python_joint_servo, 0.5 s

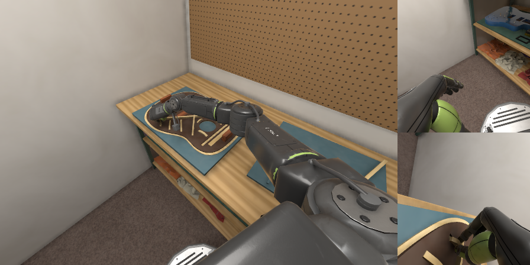R joints 73 24 -85 50 94 -30 -63, 717 -143 908, 52 -14 -84, 35 94 6, 0, tips 15 34 125, 16 52 126, 6 44 65, -10 42 57, -22 41 52. L joints -60 8 14 135 38 -47 1, 146 220 773, -8 -38 -92, -98 -13 14, 96, tips 15 12 123, 21 -106 124, 4 -106 125, -13 -107 122, -28 -104 102. Torso joints 461. Base. Head -29 46. Camera 92 -39 1433, 61 -33 -72, -48 -88 0
right.servo_j([1.275, 0.416, -1.477, 0.873, 1.640, -0.518, -1.098])
right.gripper.move(0.000)
right.move_thumb(0.015, 0.034, 0.125)
right.move_index(0.016, 0.052, 0.126)
right.move_middle(0.006, 0.044, 0.065)
right.move_ring(-0.010, 0.042, 0.057)
right.move_little(-0.022, 0.041, 0.052)
left.servo_j([-1.051, 0.134, 0.250, 2.363, 0.659, -0.823, 0.022])
left.gripper.move(0.096)
left.move_thumb(0.015, 0.012, 0.123)
left.move_index(0.021, -0.106, 0.124)
left.move_middle(0.004, -0.106, 0.125)
left.move_ring(-0.013, -0.107, 0.122)
left.move_little(-0.028, -0.104, 0.102)
torso.move(0.461)
base.move(0.000, 0.000, 0.000)
head.move(-0.500, 0.798)

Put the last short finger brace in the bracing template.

right.servo_j([1.292, 0.454, -1.569, 0.975, 1.509, -0.416, -0.932])
right.move_thumb(0.017, 0.044, 0.122)
right.move_index(0.017, 0.049, 0.124)
right.move_ring(-0.010, 0.043, 0.057)
right.move_little(-0.021, 0.041, 0.052)
head.move(-0.498, 0.797)
